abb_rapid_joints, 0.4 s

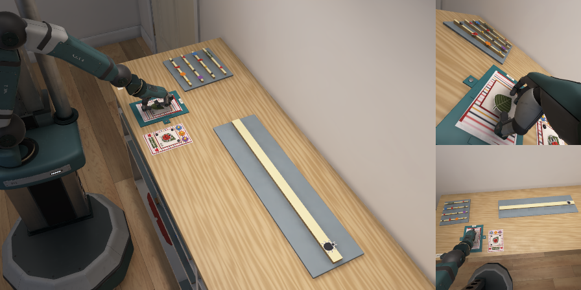R joints -95 14 124 5 8, -4 496 11, -8 0 -100, 2 100 0, 27, tips 16 18 107, 16 76 107, 6 43 74. Torso joints 470. Base. Camera 1169 284 1063, -64 25 -73, 36 93 0
MoveAbsJ [-95.1,13.7,124.1,4.8,8.0], vmax, fine, tool0;
g_MoveTo 27.0;
Set_thumb [16.0,17.9,106.5];
Set_index [16.4,76.3,107.4];
Set_middle [6.2,43.5,74.1];
Set_torso [470.4];
Set_base [0.0,0.0,0.0];

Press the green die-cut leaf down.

MoveAbsJ [-95.4,14.7,122.7,5.3,8.2], vmax, fine, tool0;
g_MoveTo 27.4;
Set_thumb [16.2,17.1,106.2];
Set_middle [6.2,43.0,73.7];
Set_base [0.1,0.0,0.0];
